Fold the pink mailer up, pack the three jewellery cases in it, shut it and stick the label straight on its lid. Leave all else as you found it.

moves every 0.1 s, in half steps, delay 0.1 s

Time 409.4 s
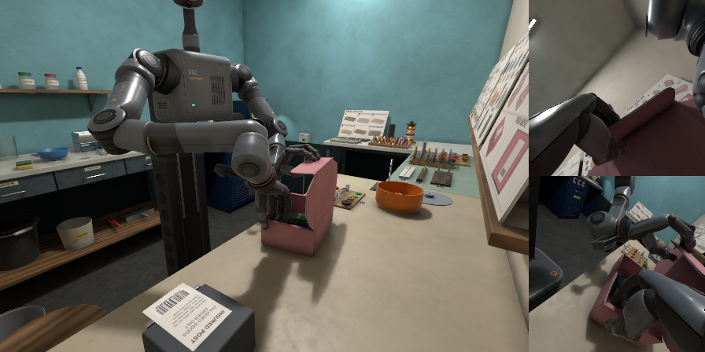C518 R502585394500600500550500586027t517525624i525568624m506568625r486568621e410526397 L534553420586507450494600504026t516474623i525432624m506432625r486433621e509543526

L496506504504500504500t500508500i502483498m500484497r498484498
L496506504502500504500i500499501m500490498
L496506504502500504500i499507503m500496500r499494499
L496506504504500504500i499510502m500506502r500503501
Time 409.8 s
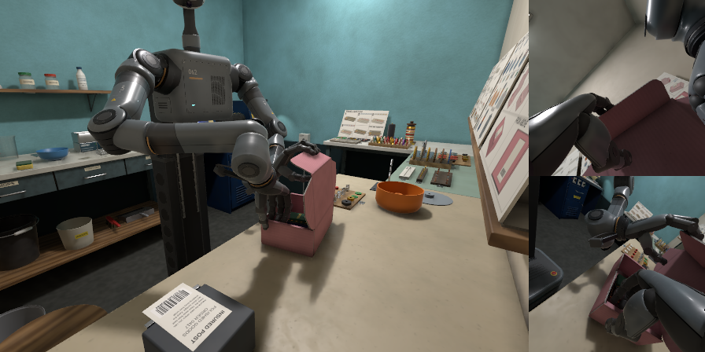C518 R502585393500600500551500586027t517525624i525568624m506568625r486568621e410526397 L533555420586512450490599506062t517488623i528409622m506410621r484410619e509543527

L496506504504500506500i499509502m500509503r501508502
L496506504502500506500i499509501m500508502r501509502
L496508504504500504500i499508501m500505501
L498510504504500504500i499507500m500504501r500503501
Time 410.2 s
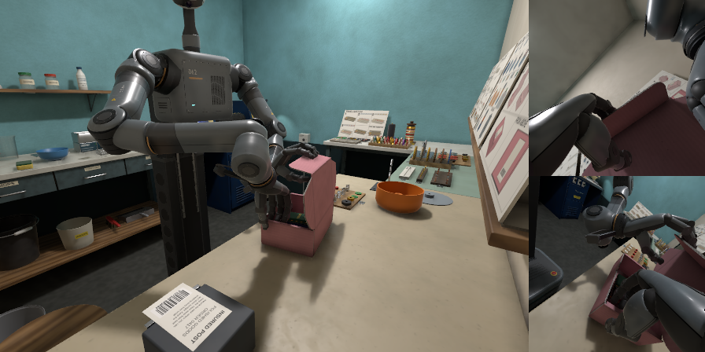C518 R502584393500600500551500586027t517525624i525568624m506568625r486568621e410526397 L531556421585516450486599508055t517488623i527417625m506416624r484416620e508544529

L502520500502500506500
L506530498502500506500i499506499m500503500
L510536495
L515536493
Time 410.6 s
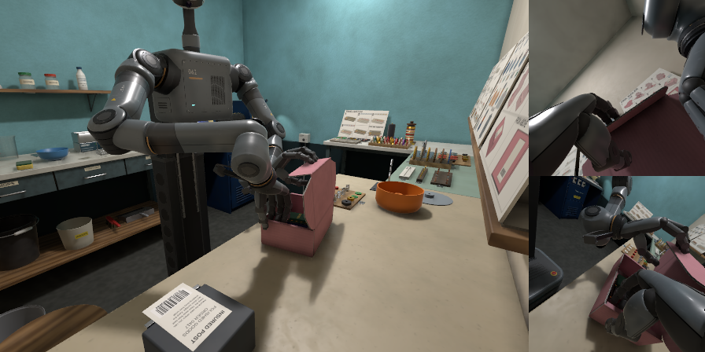C518 R502584394500600500550500586027t517525624i525568624m506568625r486568621e410526397 L531559421584520450483598509053t517487623i527419625m506418625r484418621e507545529

L519534491
L521532487m500505499
L525526486
L521518487i500501500
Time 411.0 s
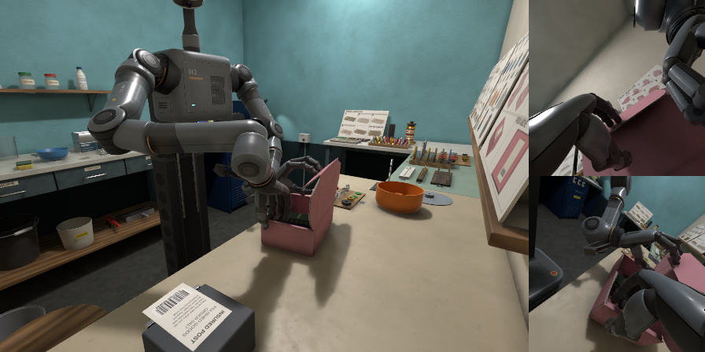C518 R502585394500600500550500586027t517525624i525568624m506568625r486568621e410526397 L534566420584520450483598510051t517487623i526423625m506417625r484419621e505545525

L498502502i500499500m500504500
L473486516i500498500m500504500
L462474523i500496500
L464468523e512500527
